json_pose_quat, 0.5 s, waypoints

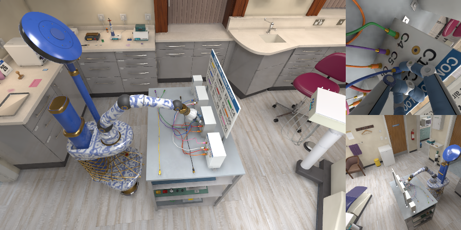R 770 -28 1014, 73 2 -68, 68 3 73, 22, tips 0 29 101, 12 -8 141, -10 -10 139. Base. Camera 496 -793 1968, 6 65 -75, 100 -7 2
{"arm": {"position": [0.770, -0.028, 1.014], "rotation": [0.279, 0.635, 0.662, 0.284], "gripper": 0.022, "thumb": [0.000, 0.029, 0.101], "index": [0.012, -0.008, 0.141], "middle": [-0.010, -0.010, 0.139]}, "base": [0.000, 0.000, 0.000]}

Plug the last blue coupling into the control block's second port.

{"arm": {"position": [0.765, -0.027, 1.013], "rotation": [0.282, 0.633, 0.661, 0.288], "gripper": 0.020, "thumb": [0.000, 0.029, 0.102], "index": [-0.011, -0.003, 0.130], "middle": [0.012, -0.002, 0.129]}}
